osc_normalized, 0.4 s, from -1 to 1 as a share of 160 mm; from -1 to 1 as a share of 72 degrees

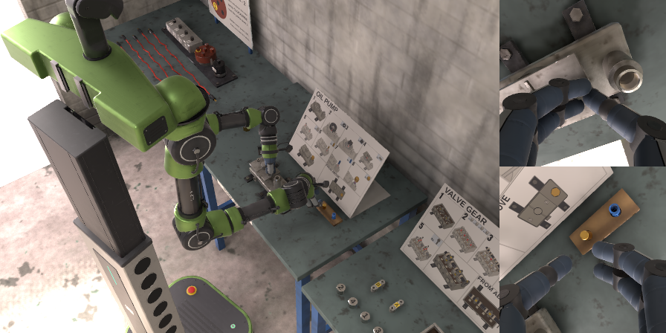R 507 -303 959, 45 -9 -89, -72 -63 -30, 19, tips 0 -19 146, 12 17 147, -12 17 147. L 511 -79 928, -1 0 -100, -72 -69 1, 0, tips 0 9 144, 12 -1 143, -12 -5 145. Base. Camera -474 -1051 2517, 45 49 -75, 68 -73 -8

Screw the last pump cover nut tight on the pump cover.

[0.004, -0.004, -0.004, 0.000, 0.000, 0.000, 0.70, 0.000, 0.000, 0.000, 0.000, 0.000, 0.000, 0.000, 0.000, 0.000, -0.008, 0.008, 0.067, 0.004, -0.002, 0.246, 0.91, 0.000, 0.053, 0.017, 0.000, -0.056, 0.013, 0.000, -0.049, 0.013, 0.001, -0.001, -0.001]
